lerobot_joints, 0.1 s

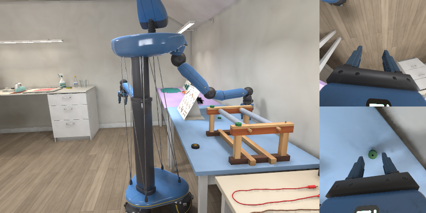R joints 42 37 59 0 -96 130, 499 -595 868, 0 0 -100, 13 -99 0, 52. L joints 83 -6 130 0 -111 -58, 119 547 930, 3 22 -97, -44 88 19, 60. Torso joints 700. Base. Camera -1183 -1150 1371, 72 65 -23, 66 -75 -3
{"right_j1.pos": 42.2, "right_j2.pos": 36.7, "right_j3.pos": 59.4, "right_j4.pos": 0.2, "right_j5.pos": -96.2, "right_j6.pos": 130.1, "right_grip.pos": 55, "left_j1.pos": 83.4, "left_j2.pos": -5.7, "left_j3.pos": 129.9, "left_j4.pos": 0.1, "left_j5.pos": -111.4, "left_j6.pos": -57.5, "left_grip.pos": 64, "t1.pos": 699.7, "forward.pos": 0.0, "left.pos": 0.0, "turn_left.pos": 0.0}

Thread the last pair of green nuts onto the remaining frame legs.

{"right_j1.pos": 42.2, "right_j2.pos": 36.8, "right_j3.pos": 55.3, "right_j4.pos": 0.2, "right_j5.pos": -92.2, "right_j6.pos": 130.1, "right_grip.pos": 55, "left_j1.pos": 83.4, "left_j2.pos": -5.7, "left_j3.pos": 129.9, "left_j4.pos": 0.1, "left_j5.pos": -111.4, "left_j6.pos": -57.5, "left_grip.pos": 64, "t1.pos": 699.8, "forward.pos": -0.3, "left.pos": 0.0, "turn_left.pos": 0.0}
